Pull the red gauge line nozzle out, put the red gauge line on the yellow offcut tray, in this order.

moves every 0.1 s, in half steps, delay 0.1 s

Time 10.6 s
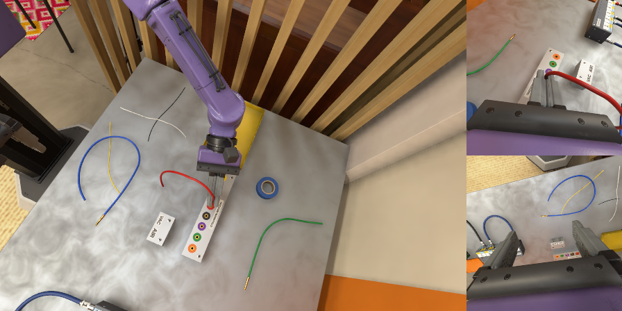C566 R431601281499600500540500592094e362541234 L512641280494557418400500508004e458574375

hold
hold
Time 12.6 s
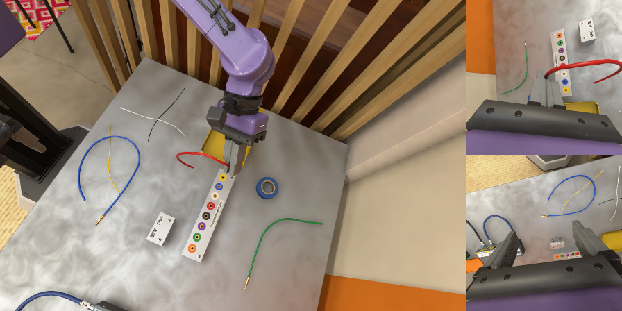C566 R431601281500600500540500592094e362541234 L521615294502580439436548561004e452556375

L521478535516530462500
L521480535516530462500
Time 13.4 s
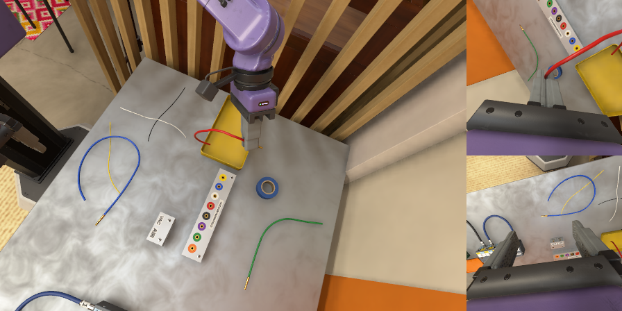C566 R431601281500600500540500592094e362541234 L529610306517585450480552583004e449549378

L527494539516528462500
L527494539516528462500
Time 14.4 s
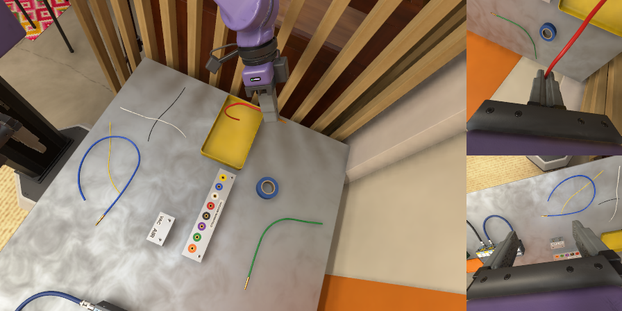C566 R431601282500600500540500592094e362541234 L541608321542580456538529588004e448543387

hold
hold
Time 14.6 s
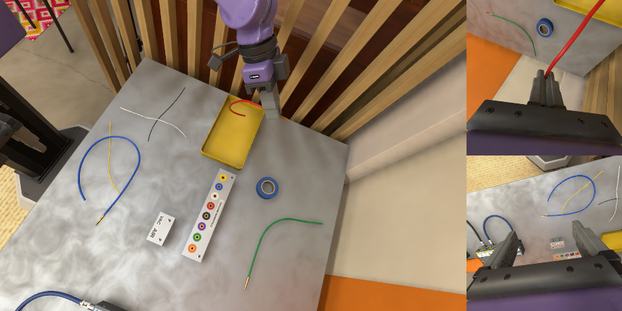C566 R431601282500600500540500592094e362541234 L541608322543579457540526588004e448543388

hold
hold
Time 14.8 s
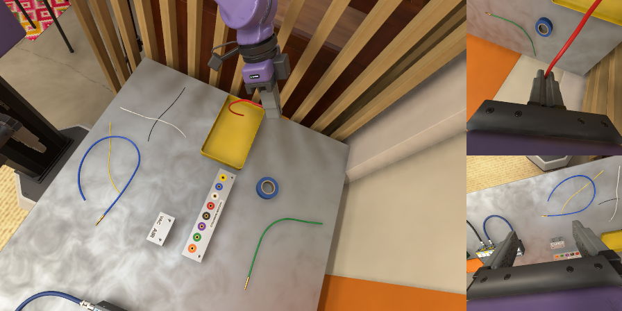C566 R431601281500600500540500592094e362541234 L541608322543579457540526588004e448543388

hold
hold
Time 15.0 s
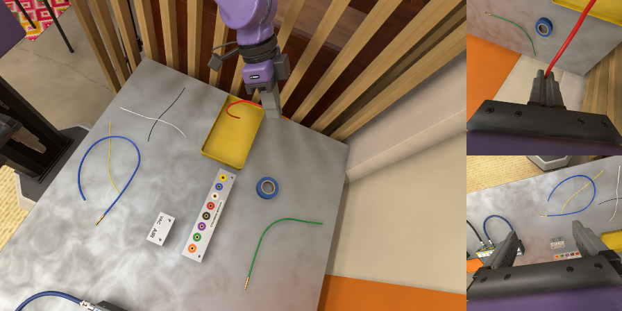C566 R431601281500600500540500592094e362541234 L541608322543579457540526588004e448543387

L496500499
L494500500
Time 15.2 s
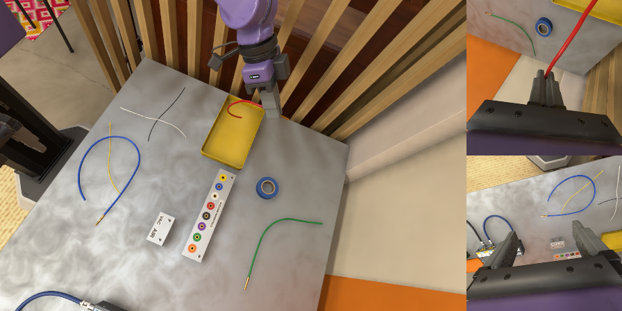C566 R431601282500600500540500592094e362541234 L541608322543579457540526588004e448543387

hold
hold
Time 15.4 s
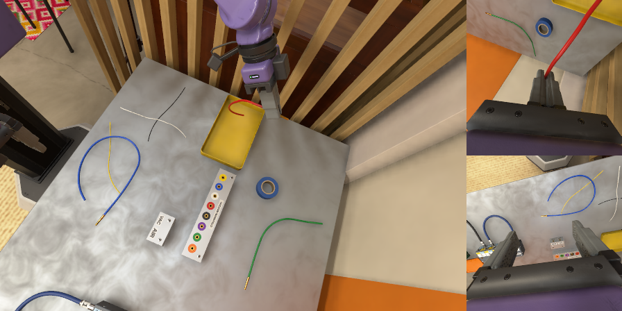C566 R431601281500600500540500592094e362541234 L541607322543579457540526588004e447542388

hold
hold
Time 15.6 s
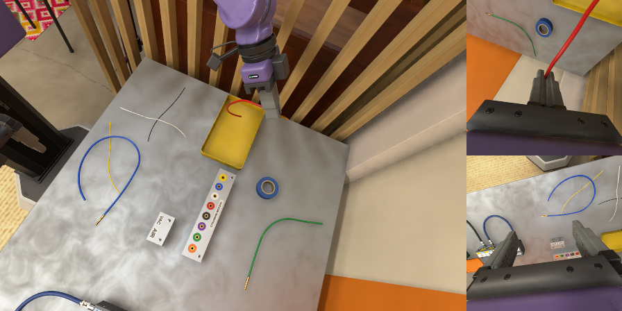C566 R431601281500600500540500592094e362541234 L541607322543579457540526588004e447542388

L495522498
L492546495
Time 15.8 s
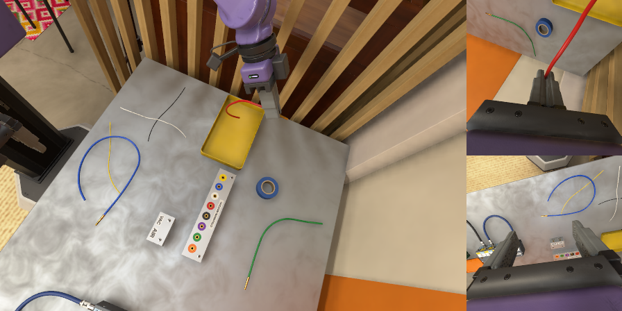C566 R431601282500600500540500592094e362541234 L541608322543579457540526588004e447542388

L488582491500498500500
L487604488
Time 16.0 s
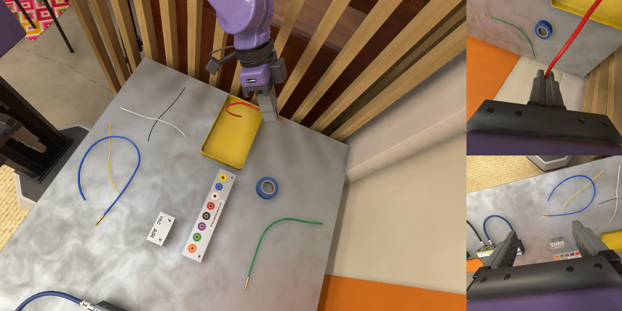C566 R431601282500600500540500592094e362541234 L540613321543579457540526588004e448544387

L485620488500496500500
L484626486499496498500
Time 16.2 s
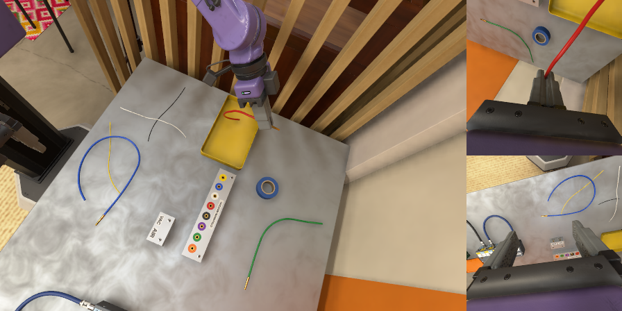C566 R431601281500600500540500592094e362541234 L539623320544579457539526588004e450547385

L483628487499496498500
L481626488499496498500
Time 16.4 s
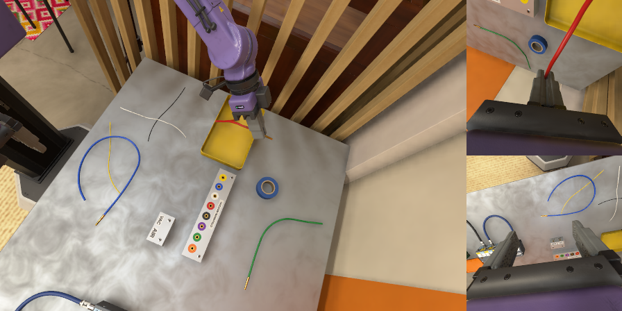C566 R431601281500600500540500592094e362541234 L538634319544579458538526589004e452551383

L481620488500496500500
L478612493500496500500
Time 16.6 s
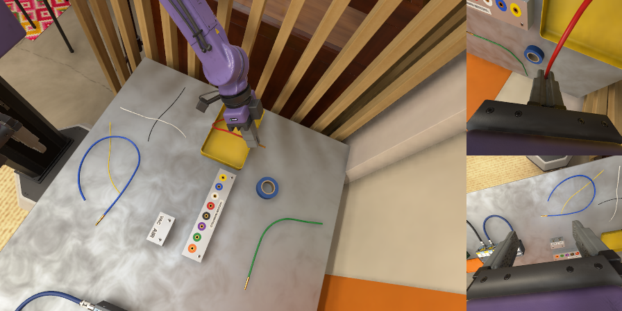C566 R431601281500600500540500592094e362541234 L537644318545579458537526589004e454555381

L474590499
L469568507
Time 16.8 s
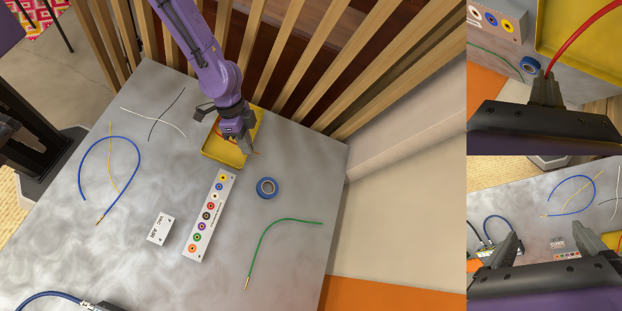C566 R431601281500600500540500592094e362541234 L535653318545579459536526590004e455559379

L464546511
L461536516
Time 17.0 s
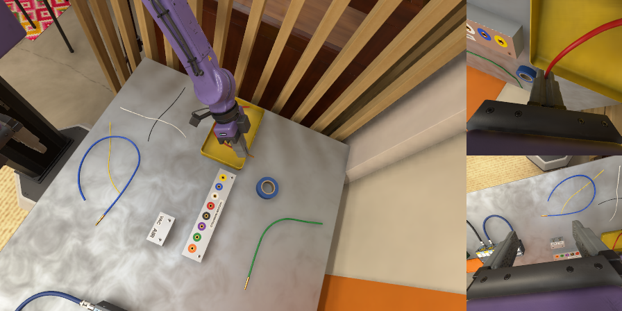C566 R431601281500600500540500592094e362541234 L532657319545579459536526590004e455560379

L465528515
L472520512
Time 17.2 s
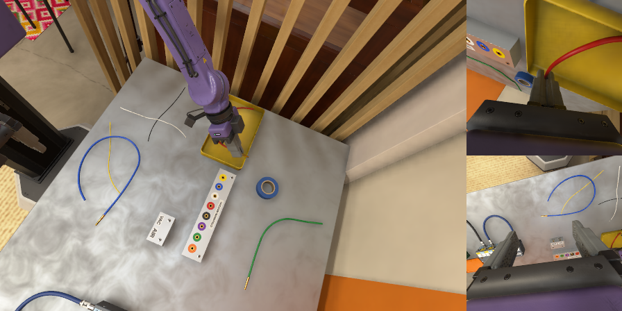C566 R431601282500600500540500592094e362541234 L529660320545579459536526590004e455559380

L484512508
L491506503
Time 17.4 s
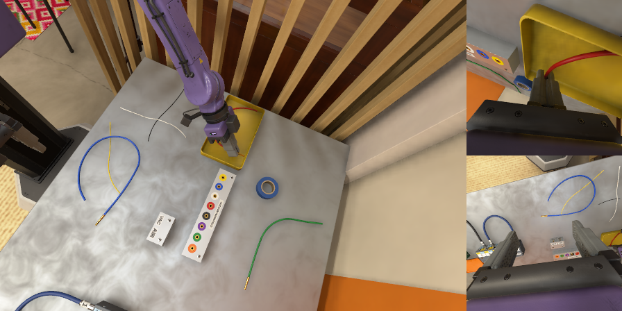C566 R431601281500600500540500592094e362541234 L527661321545579459536526590004e455559380

hold
hold
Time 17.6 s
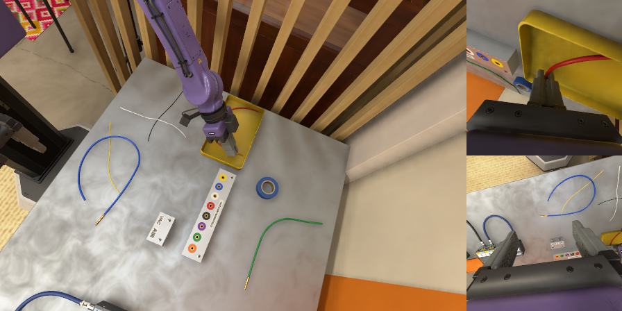C566 R431601281500600500540500592094e362541234 L527661321545579459536526590004e455559380

hold
L498500501500500500521
hold
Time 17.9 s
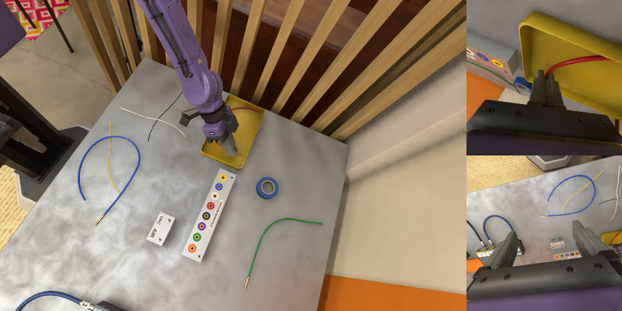C566 R431601281500600500540500592094e362541234 L527661321545579459536526590006e455559380

hold
hold
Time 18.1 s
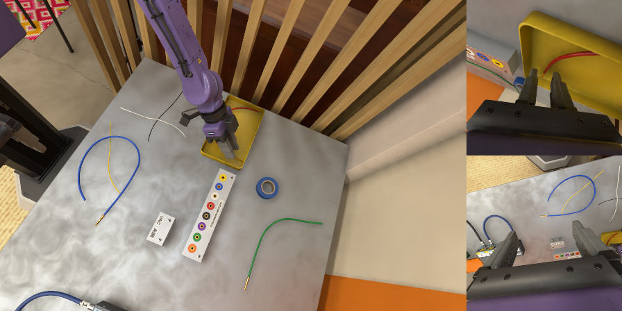C566 R431601281500600500540500592094e362541234 L527661321545579459536526590025e455559380

L498498501
L498484501
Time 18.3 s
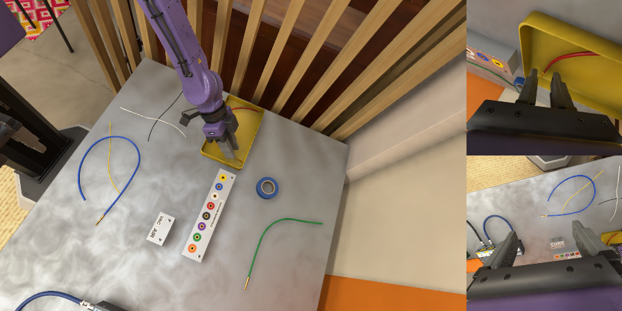C566 R431601281500600500540500592094e362541234 L527661321545579459536526590025e455559380

L495464504
L490432508
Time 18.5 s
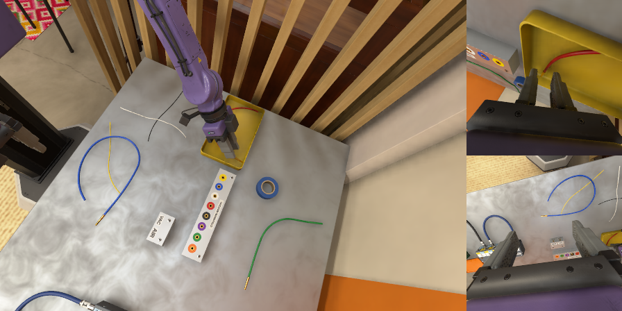C566 R431601281499600500540500592094e362541234 L527658321545579459536526590025e455557381

L484406514
L477384519
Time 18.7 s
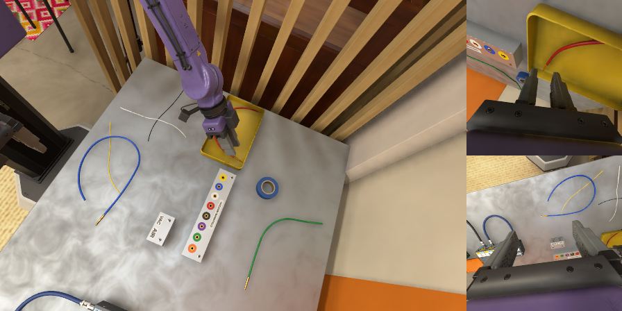C566 R431601281499600500540500592094e362541234 L526652322545579459536526590025e452552382

L472376523
L473390520
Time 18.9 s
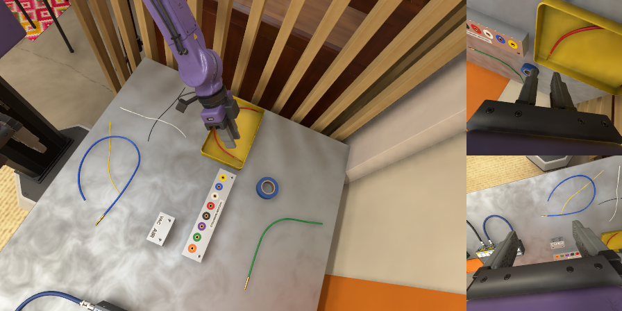C566 R431601281499600500540500592094e362541234 L524642324546579459536526590025e448544385

L478412516
L487448511
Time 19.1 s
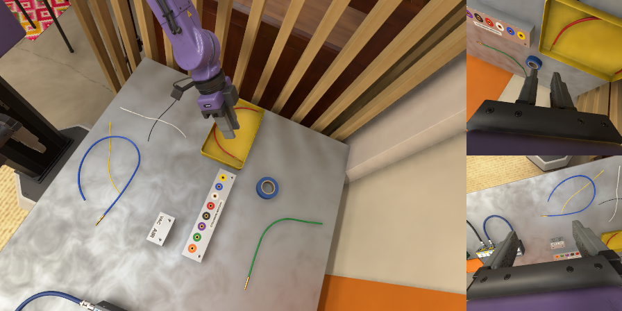C566 R431601282500600500540500592094e362541234 L522633325546579459536526590025e444538387

hold
hold
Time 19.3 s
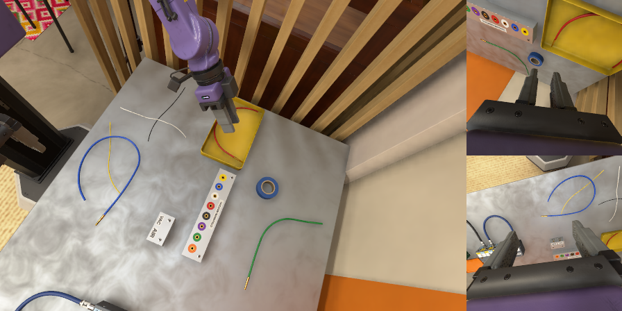C566 R431601281500600500540500592094e362541234 L521630326545579459536526590025e442536388

hold
hold
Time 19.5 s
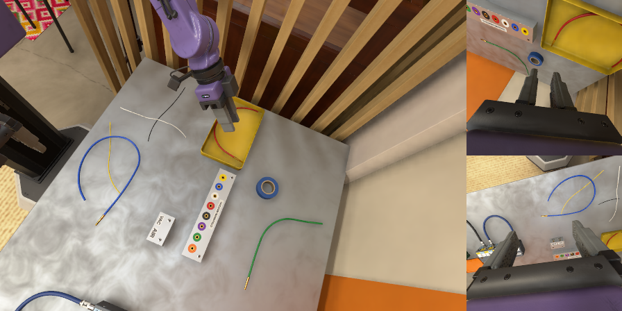C566 R431601281499600500540500592094e362541234 L522630326545579459536526590025e442536388

hold
hold
hold
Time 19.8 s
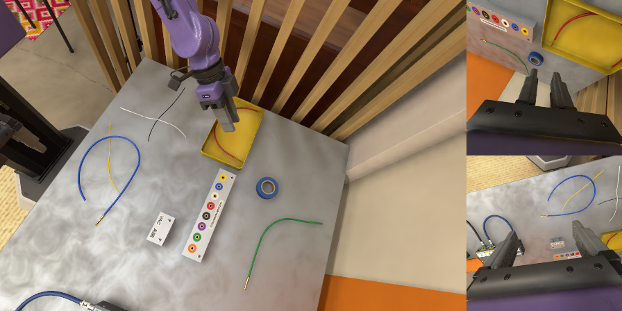C566 R431601282500600500540500592094e362541234 L521630326545579459536526590025e442536388

hold
hold
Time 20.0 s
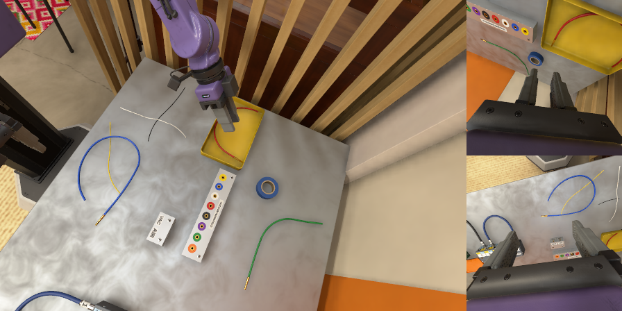C566 R431601281500600500540500592094e362541234 L521630326545579459536526590025e442536388

hold
hold
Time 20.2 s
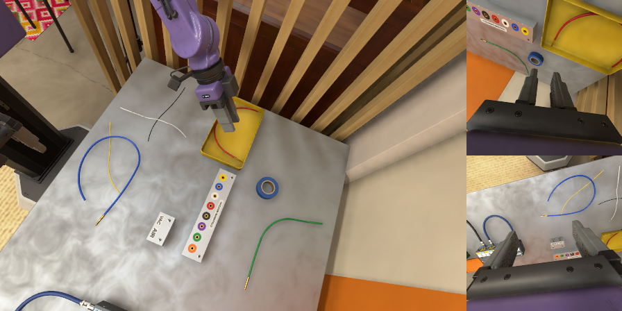C566 R431601281500600500540500592094e362541234 L522630326545579459536526590025e442536388

hold
hold
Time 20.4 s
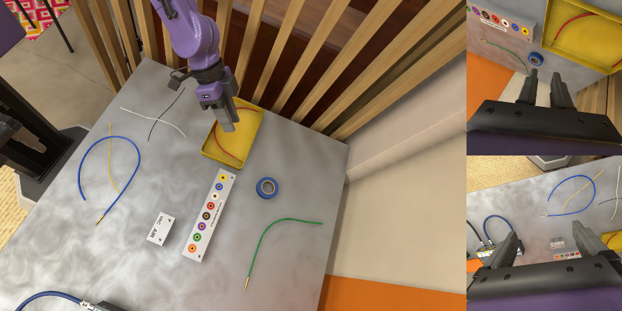C566 R431601281500600500540500592094e362541234 L521630326545579459536526590025e442536388

hold
hold
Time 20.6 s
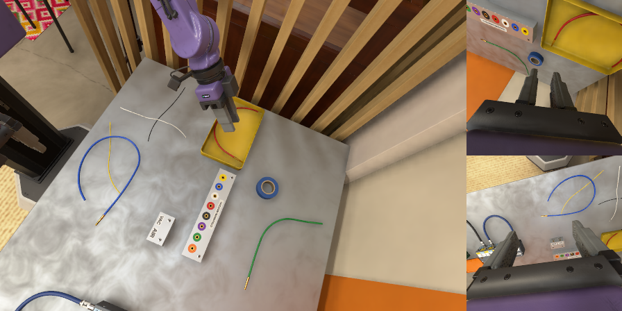C566 R431601281500600500540500592094e362541234 L521630326545579459536526590025e442536388

done
